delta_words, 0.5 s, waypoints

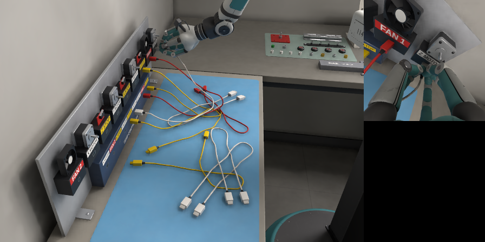R -80 540 1225, -89 42 18, 31 27 91, 7, tips 0 -8 141, 2 1 138, 8 9 143, 1 15 144, -9 -11 143. Camera 688, -1 59 81, 100 1 0

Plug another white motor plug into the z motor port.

R left 12 up 1 away 2 tipaway 0 open 31t500527475i469509464m475467455r519459452l536525454
